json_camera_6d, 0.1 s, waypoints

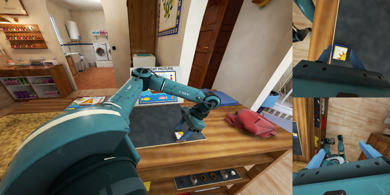R 392 85 -57, 0 87 50, 55 42 -73, 110. L 170 175 491, -44 79 43, -8 -51 86, 58. Base. Head 57 30. Camera 443, 0 -87 -50
{"right": {"position": [0.392, 0.085, -0.057], "rotation": [0.838, -0.273, 0.472, 0.545, 0.419, -0.726], "gripper": 0.110}, "left": {"position": [0.170, 0.175, 0.491], "rotation": [-0.894, -0.345, -0.287, -0.080, -0.507, 0.858], "gripper": 0.058}, "base": [0.000, 0.000, 0.000], "head": [0.994, 0.523]}

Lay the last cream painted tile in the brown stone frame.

{"right": {"position": [0.392, 0.085, -0.057], "rotation": [0.838, -0.273, 0.472, 0.545, 0.419, -0.726], "gripper": 0.110}, "left": {"position": [0.173, 0.187, 0.497], "rotation": [-0.894, -0.345, -0.287, -0.081, -0.505, 0.859], "gripper": 0.059}, "base": [0.000, 0.001, 0.000], "head": [0.991, 0.523]}
